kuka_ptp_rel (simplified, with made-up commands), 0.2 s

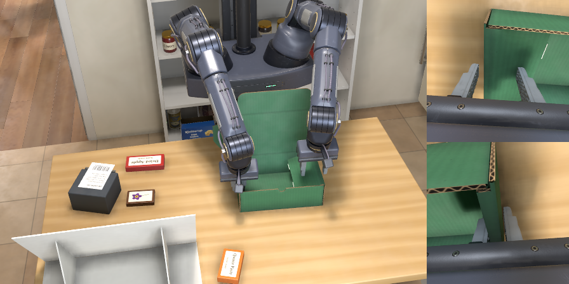R joints -9 76 -12 51 -5 73 14, 566 -121 23, -31 3 -95, -7 -100 0, 16. L joints -10 73 -3 46 -16 77 13, 604 100 84, -20 1 -98, -6 -100 0, 55. Torso joints 590. Base. Camera 1828 -299 1218, -78 7 -62, 13 99 -5

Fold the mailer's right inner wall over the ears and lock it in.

L: PTP_REL {A1 0.53, A2 1.15, A3 0.14, A4 -0.68, A5 0.28, A6 0.81, A7 -0.31}
L: GRIP(51.3)
